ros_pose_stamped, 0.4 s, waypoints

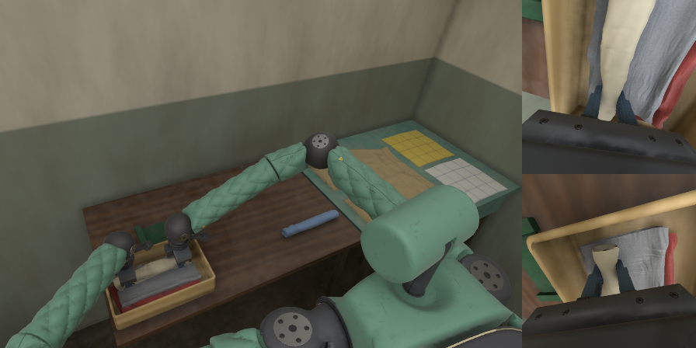R 612 397 31, 19 3 -98, -97 -15 -19, 25. L 585 571 32, 18 3 -98, -97 -14 -18, 26. Camera -224 486 1073, 72 -32 -62, -35 -93 7
right_pose: {position: {x: 0.6124, y: 0.3968, z: 0.0307}, orientation: {x: -0.755, y: 0.648, z: -0.063, w: 0.072}}
right_gripper: {position: 0.0249}
left_pose: {position: {x: 0.5848, y: 0.5714, z: 0.0321}, orientation: {x: -0.753, y: 0.651, z: -0.058, w: 0.071}}
left_gripper: {position: 0.0256}

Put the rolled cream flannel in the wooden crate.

right_pose: {position: {x: 0.6100, y: 0.3966, z: 0.0263}, orientation: {x: -0.757, y: 0.650, z: -0.042, w: 0.049}}
right_gripper: {position: 0.0149}
left_pose: {position: {x: 0.5840, y: 0.5715, z: 0.0272}, orientation: {x: -0.755, y: 0.652, z: -0.042, w: 0.053}}
left_gripper: {position: 0.0170}
